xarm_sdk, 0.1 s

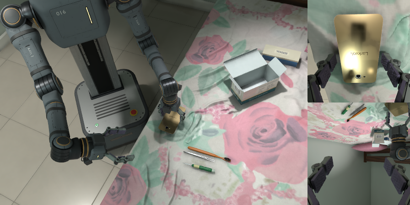R 642 46 279, 0 88 -48, -100 0 0, 99. L 440 268 22, 0 -1 -100, 70 71 -1, 89. Camera 1153 73 1204, -57 10 -82, 32 94 -11
right.set_servo_cartesian([641.7, 45.5, 279.4, 179.6, 61.1, -90.4])
right.set_gripper_position(798)
left.set_servo_cartesian([440.3, 268.0, 21.5, -179.7, 0.5, 135.5])
left.set_gripper_position(717)

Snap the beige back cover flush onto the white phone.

right.set_servo_cartesian([641.8, 45.5, 279.5, 179.6, 61.1, -90.4])
left.set_servo_cartesian([441.0, 268.3, 34.4, -179.7, 0.5, 135.6])
